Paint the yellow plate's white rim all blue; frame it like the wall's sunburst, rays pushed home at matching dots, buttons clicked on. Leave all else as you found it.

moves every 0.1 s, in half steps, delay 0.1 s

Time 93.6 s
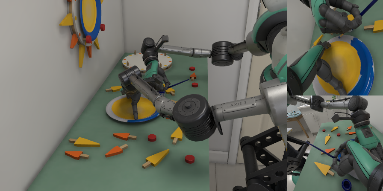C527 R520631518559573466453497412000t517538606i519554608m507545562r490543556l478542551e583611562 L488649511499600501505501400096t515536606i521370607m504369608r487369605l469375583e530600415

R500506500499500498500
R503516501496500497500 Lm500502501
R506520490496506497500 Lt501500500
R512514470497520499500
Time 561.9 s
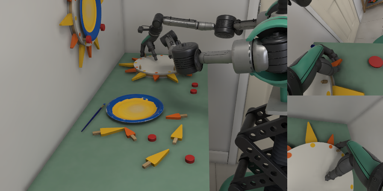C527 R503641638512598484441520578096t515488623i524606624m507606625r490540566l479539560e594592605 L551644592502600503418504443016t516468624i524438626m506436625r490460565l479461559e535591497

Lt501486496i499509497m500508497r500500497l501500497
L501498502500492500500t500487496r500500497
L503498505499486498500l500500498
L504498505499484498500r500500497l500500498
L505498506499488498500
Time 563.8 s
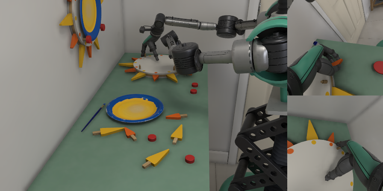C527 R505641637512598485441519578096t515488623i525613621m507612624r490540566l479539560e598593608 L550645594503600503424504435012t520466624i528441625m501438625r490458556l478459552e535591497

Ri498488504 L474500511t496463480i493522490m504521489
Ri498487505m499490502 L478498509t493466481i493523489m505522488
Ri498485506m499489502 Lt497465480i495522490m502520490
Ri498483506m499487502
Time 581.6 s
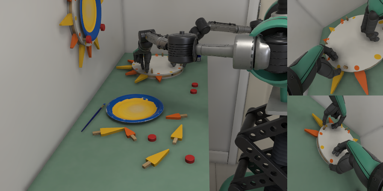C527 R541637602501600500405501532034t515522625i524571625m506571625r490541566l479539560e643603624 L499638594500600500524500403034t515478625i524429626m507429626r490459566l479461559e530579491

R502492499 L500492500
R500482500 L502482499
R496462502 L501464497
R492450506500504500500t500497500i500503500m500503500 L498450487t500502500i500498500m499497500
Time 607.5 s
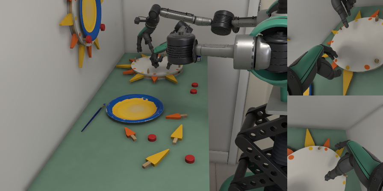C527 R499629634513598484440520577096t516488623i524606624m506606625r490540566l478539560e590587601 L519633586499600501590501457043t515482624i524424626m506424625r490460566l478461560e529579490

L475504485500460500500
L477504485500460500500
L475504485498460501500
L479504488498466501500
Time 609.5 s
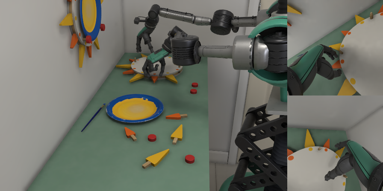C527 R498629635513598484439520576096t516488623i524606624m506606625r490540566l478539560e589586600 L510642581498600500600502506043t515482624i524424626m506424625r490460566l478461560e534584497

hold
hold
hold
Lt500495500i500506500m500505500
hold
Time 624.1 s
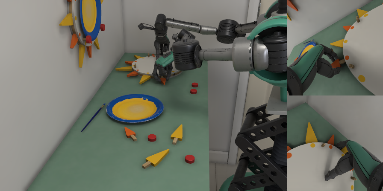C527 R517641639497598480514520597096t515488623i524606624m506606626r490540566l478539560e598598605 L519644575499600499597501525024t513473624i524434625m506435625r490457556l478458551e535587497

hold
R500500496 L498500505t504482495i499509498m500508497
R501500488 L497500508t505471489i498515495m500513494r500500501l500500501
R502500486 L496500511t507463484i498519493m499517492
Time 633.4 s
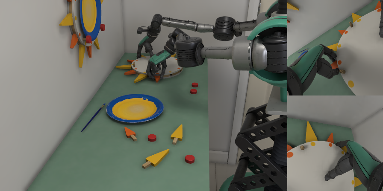C527 R500641633512598485438519576096t515488623i525612622m507611624r490540566l478539560e593594602 L511644584499600498600501509023t509475624i523438625m507437625r490457556l478458551e538587501

R521502506499534498500i498489504m499491501 L454498507501534502500t507465487
R517502503499526498500i498489504m499491501 L464498509501526502500t507467488e488490486
R511500499499516498500i498489504m499491502 L478498509
Ri498488504 L488498508501506502500
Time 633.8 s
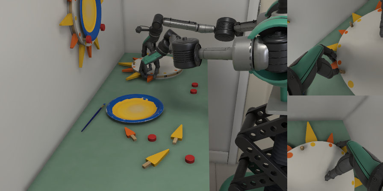C527 R504641635508598483456519588096t515488623i524610623m506610624r490540566l478539560e595595603 L503644585499600498599501487023t509475624i523438625m506437625r490457556l478458551e534585497

Ri498488504m500491502
Ri499488504m500491501
Ri499488504m501491501
Lt510467488i498512496m500513495
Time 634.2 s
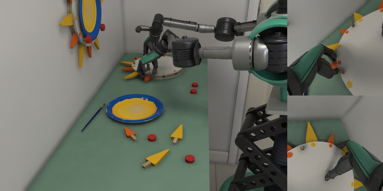C527 R505641636508598483459519589096t515488623i523608624m505607625r490540566l478539560e595595604 L502644585498600498599502485022t507474623i523437625m506435625r490457556l478458551e534585497

Ri500489503
R499502489m502493501
hold
Ri501490503
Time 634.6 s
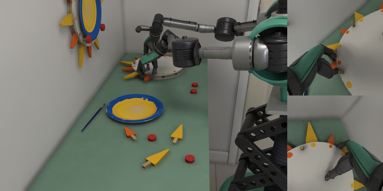C527 R505641636508598483460519590096t515488623i522605624m505605625r490540566l478539560e595595604 L501644585498600498599502485022t507473623i523437625m507435625r490457556l478458551e534585497

Ri502490503m502494501
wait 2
Ri501491503
R498500492m501495501 Lt508477493i499509497m499510496
R496500500 L501500502t502493499i500503499m500503499
R495498507498498501500 L499500498500500500500t500501500i500499500m500499500
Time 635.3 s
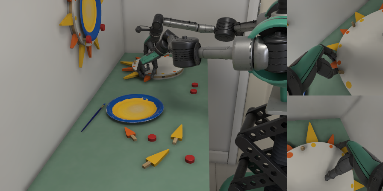C527 R505641636508598483460519590096t515488623i524605625m507605625r490540566l478539560e595595604 L501644585498600498599502485022t507473623i523437625m507435625r490457556l478458551e534585497

R494492510i501493502 L498498496t500501500i500498500m500499500
R494480510i500497501m500501500 L498492496t500501500i500498500m500498500
R496458506i500501500m499504499 L498482492t500502500i500498500m500498500
R499444503i500506498m499505499 L497470490t502505500i500494500m500494500r500501502l500500501
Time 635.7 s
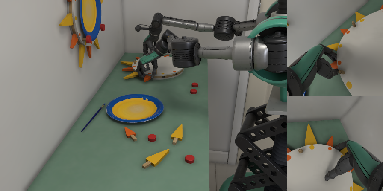C527 R504639638508598482459520589096t515488623i524597627m507601626r490540566l478539560e593593603 L501644585498600498599502484027t507476624i523435625m507433626r490457556l478458551e534585496

R503448501i500508498m499504499 L497458490500506500500t505509500i500489500m500490500r500502504l501501504
R504464498i500508498 L497450490500514500500t506501501i500496500m499497500r500502507l501503504
R504484498 L500454487500526500500t505503501i500494500m499495500r500501504l501501504
R499494498 L501464479499536498500t504504500i500494500m499495499
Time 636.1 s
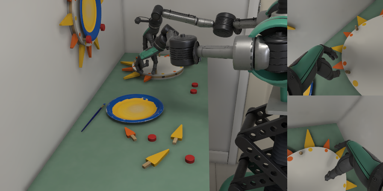C527 R504630638508598482459519589096t515488623i524602626m506606625r490540566l478539560e593590604 L501636583498600498598502480042t511482624i523426625m507425626r490458559l478460554e531582493

L507476463501542497500m500494500r500500502l500500502e469484428
R499498498500498500500 L510486448502542499500
L515494439502542499500r500500502l500500502
L515498439500542500500r500500502
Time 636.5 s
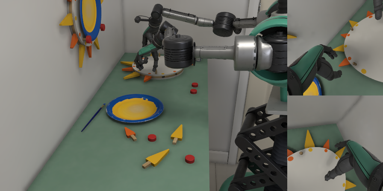C527 R504629638508598482459520589096t515488623i524606624m506606625r490540566l478539560e593589604 L502631576498600499589501455050t515486624i523421625m506420625r490459563l478460557e525579479

L513500440499542498500r500500502l501500502
L512500438499542498500
L512500438499542498500r500501501
L513500440500544500500r500501501l500501501
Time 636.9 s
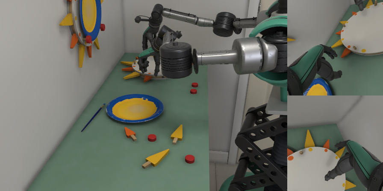C527 R504629638508598482458520589096t515488623i524606624m506606625r490540566l478539560e593589604 L504631564498600499573501431051t515486624i523421625m506420626r490459565l478460559e523579461

L511500441499544498500e507494423
L511500441499542498500e510492429
L511500441499542498500e512494429
L513502440499542498500e516500432
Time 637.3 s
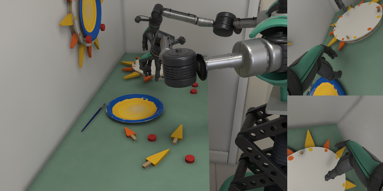C527 R504629638508598482458520589096t515488623i524606624m506606625r490540566l478539560e593589604 L507631552498600500549501413051t515486624i523421625m506420626r490460566l478461560e524578445

L513500440500542500500e518498438
L513498440500542500500
L512500438499544498500
L510500439499544498500
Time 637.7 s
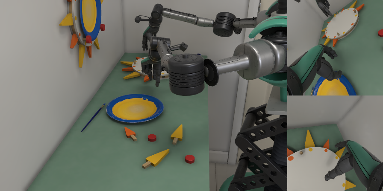C527 R504629638508598482458520589096t515488623i524606624m506606625r490540566l478539560e593589604 L509631540498600501522501402051t515486624i523421625m506420626r490460566l478461560e527578432

L511502441497544499500
L513502440497542499500
L513500440500542500500
L513500440500544500500
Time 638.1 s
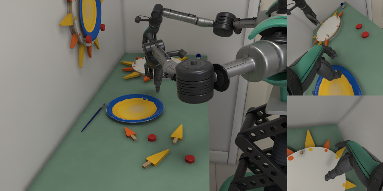C527 R504629638508598482458520589096t515488623i524606624m506606625r490540566l478539560e593589604 L512632528499600500492500400051t515486624i523421625m506420626r490460566l478461560e531579423

L513500440497544499500
L511500441497544499500
L511500441497542499500
L511502441500542500500
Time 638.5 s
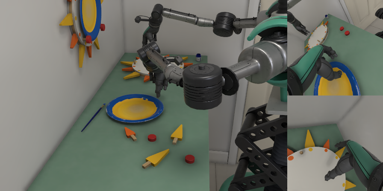C527 R504629638508598482458520589096t515488623i524606624m506606625r490540566l478539560e593589604 L514632516499600501463500407051t515486624i523421625m506420626r490460566l478461560e535579417

L513500440500544500500
L513500440497544499500
L513500440497544499500
L511502441497542499500
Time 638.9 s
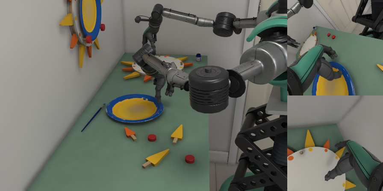C527 R504629638508598482458520589096t515488623i524606624m506606625r490540566l478539560e593589604 L517632504499600501437500422051t515486624i523421625m506420626r490460566l478461560e538580413

L511502441498542501500
L513500440498542501500e508490489
L513500440498544501500
L513500440497542499500
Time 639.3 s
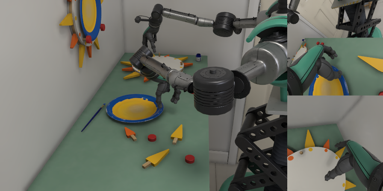C527 R504629638508598482458520589096t515488623i524606624m506606625r490540566l478539560e593589604 L519632492499600501417500444051t515486624i523421625m506420626r490460566l478461560e540579411

L513500440497542499500
L513500440498542501500
L511500441498544501500
L511502446497540499500
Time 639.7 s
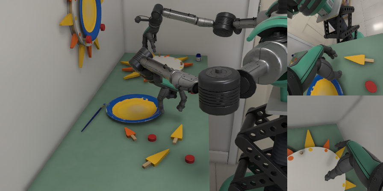C527 R504629638508598482458520589096t515488623i524606624m506606625r490540566l478539560e593589604 L522632480499600501404499471051t515486624i523421625m506420626r490460566l478461560e543578408

L508500467497524499500
hold
hold
L501500497500502500500
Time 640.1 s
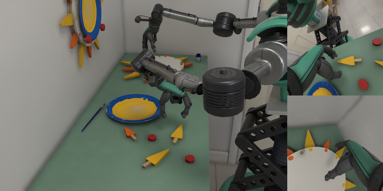C527 R504629638508598482458520589096t515488623i524606624m506606625r490540566l478539560e593589604 L523632473499600500401499489051t515486624i523421625m506420626r490460566l478461560e544577406

L505500478500516500500
L508500458500530500500
L509500455500532500500
L507500465500526500500
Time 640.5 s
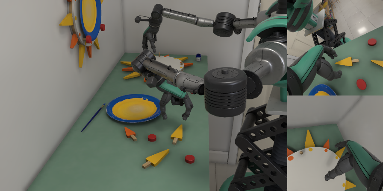C527 R504629638508598482458520589096t515488623i524606624m506606625r490540566l478539560e593589604 L524632469499600500400499499051t515486624i523421625m506420626r490460566l478461560e546577405

L506500477500516500500
L504498485498512501500
L503498488498508501500
L502498490500508500500
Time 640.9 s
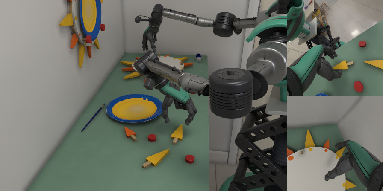C527 R504629638508598482458520589096t515488623i524606624m506606625r490540566l478539560e593589604 L525632463499600501401499513051t515486624i523421625m506420626r490460566l478461560e548577403

L503500492
hold
hold
hold
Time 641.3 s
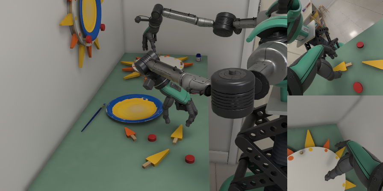C527 R504629638508598482458520589096t515488623i524606624m506606625r490540566l478539560e593589604 L525632462499600501401499516051t515486624i523421625m506420626r490460566l478461560e549576402

L499526503
L497552504500502500500
L499560503
R500500500 L499548503
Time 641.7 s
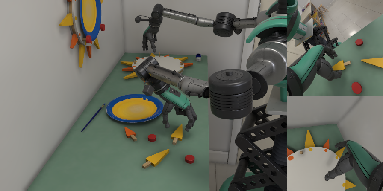C527 R504629638508598482458519589096t515488623i524606624m506606625r490540566l478539560e593589604 L525639462499600501401499517051t515486624i523421625m506420626r490460566l478461560e548577403

L501536502
L502528499
L502516499
hold
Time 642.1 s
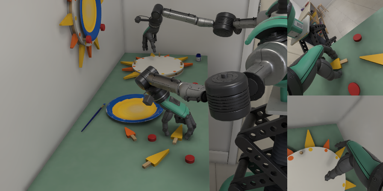C527 R504629638508598482458519589096t515488623i524606624m506606625r490540566l478539560e593590604 L525646463499600501401499517051t515486624i523421625m506420625r490460566l478461560e547579404

Li501500500
hold
Li501499500
Lt500494500i500505500m500505500
L500502500t500489500i500511500m500511500
Lt500488500i500512500m500512500
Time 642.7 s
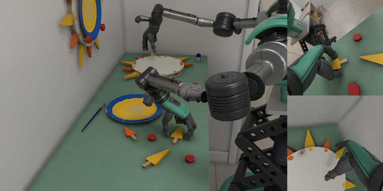C527 R504629638508598482458520589096t515488623i524606624m506606625r490540566l478539560e593590604 L525646463499600501401499517047t515484624i524422625m506422625r490460566l478461560e547579404

Lt500490500i500512500m500512500
L497502499t500503500i499506500m500499500
Lt500498499i499501499m500502499
Lt501492498i499502498m500503498r500500498l501499498
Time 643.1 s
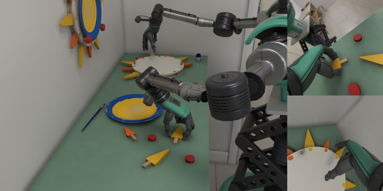C527 R504629638508598482458519589096t515488623i524606624m506606625r490540566l478539560e593590604 L525646463499600501401499517035t515480624i524430626m506430626r490460566l478461560e547579404

Lt501487498i499504499m500506498r500500497l501499497
R500502500 L500498500500498500500t501489498i499505499
R502518499500502500500 L500482500500492500500i499506499r500500497l501499497
R502538499 L500466500500486500500r500500497
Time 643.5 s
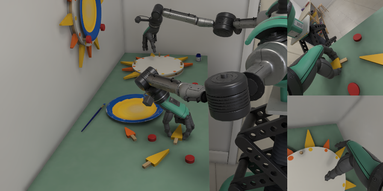C527 R504630638508598482458519589096t515488623i524606624m506606625r490540566l478539560e593590604 L525646463499600500401499516033t515477624i524429625m507430625r490460563l479460557e547579404

R502552499500502500500 L501462506500474500500l500500498
R504552498 L500468513500464500500r500500497l500500498
R504538494 L499480525500460500500
R506522490 L500488536500458500500t500490498r500499497l500499498
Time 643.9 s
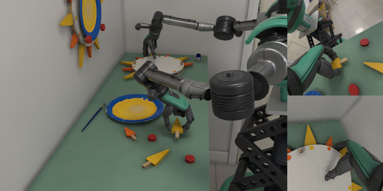C527 R505639638508598482460520589096t515488623i524606624m506606625r490540566l478539560e594593603 L525639464499600500400499497033t515477624i524429625m507430625r490460560l479460554e548578402

R503508492 L501496542500458500500
L501498542500458500500
L499498543501460502500r500499498l500499498
L500498545501460502500
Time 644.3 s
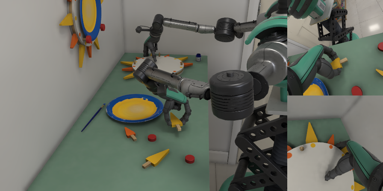C527 R505641636508598482460519589096t515488623i524606624m506606625r490540566l478539560e595596603 L525638472499600499405499468033t515477624i524429625m507430625r490459558l478459552e548578402

L500500545500458500500
L500500545502458499500r500499499
L501500542502458499500
L501498542501460502500
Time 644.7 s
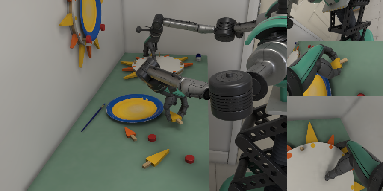C527 R505641636508598482460520589096t515488623i524606624m506606625r490540566l478539560e595596603 L525638482500600499418499442033t515477624i524429625m507430625r490458556l478458551e548578403

L499498543501460502500e501492497
L500498545501458502500
L500498545503458501500
L501500544502458499500
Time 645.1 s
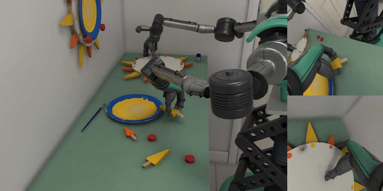C527 R505641636508598482460520589096t515488623i524606624m506606625r490540566l478539560e595596603 L525638490499600498438498421033t515477624i524429625m507430625r490458556l478458551e548577403

L499500543502460499500
L499498543500460500500
L499498543501458502500
L500498545501458502500
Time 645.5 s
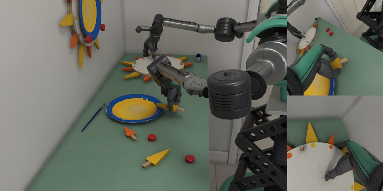C527 R505641636508598482460520589096t515488623i524606624m506606625r490540566l478539560e595596603 L524638499500600498463499407033t515477624i524429625m507430625r490458556l478458551e547578403

L501500544501458502500
L501500544500458500500
L501498544502458499500
L500498545502458499500
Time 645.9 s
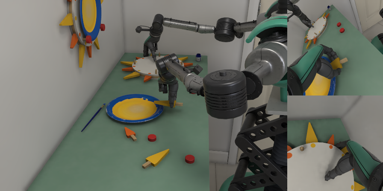C527 R505641636508598482460520589096t515488623i524606624m506606625r490540566l478539560e595596603 L524638508500600498491498400033t515477624i524429625m507430625r490458556l478458551e545578405

L499498543500458500500
L500498545500458500500
L500498545501458502500e473502531
L500500545501458502500
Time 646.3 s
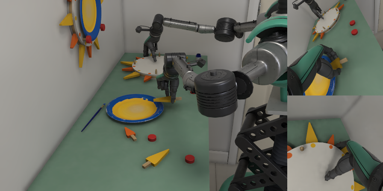C527 R505641636508598482460520589096t515488623i524606624m506606625r490540566l478539560e595596603 L524638517501600499520498402033t515477624i524429625m507430625r490458556l478458551e541580410

L499498543500458500500
L501500542500458500500
L499498543500458500500
L500500545500458500500
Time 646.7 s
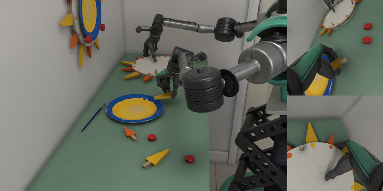C527 R505641636508598482460520589096t515488623i524606624m506606625r490540566l478539560e595596603 L524638526501600499547498412033t515477624i524429625m507430625r490458556l478458551e535582418

L500498545500458500500
L501500544501458502500
L501498544501458502500
L501500544500458500500e474508575
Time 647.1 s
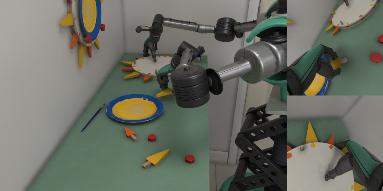C527 R505641636508598482460520589096t515488623i524606624m506606625r490540566l478539560e595596603 L524638534501600499570499429033t515477624i524429625m507430625r490458556l478458551e529585430

L499498543500458500500t500490498i500505500m499505499r499499500e478508578
L499498543500458500500e483510579
L500500545500458500500
L501500542500462500500
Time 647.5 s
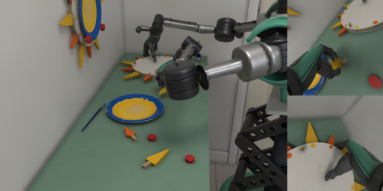C527 R505641636508598482460520589096t515488623i524606624m506606625r490540566l478539560e595596603 L524638543501600499588499452033t515477624i524429626m506430625r490457556l478458551e525588445

L502500526500476500500
hold
hold
hold
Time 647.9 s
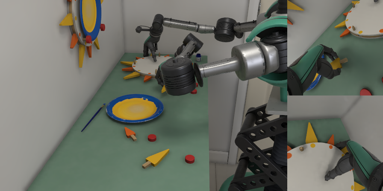C527 R505641636508598482460520589096t515488623i524606624m506606625r490540566l478539560e595596603 L524638548501600500594499465033t514477624i524429626m506430625r489457556l478458551e524589456

hold
L500500518500484500500
L500500536500468500500
L501500547500458500500
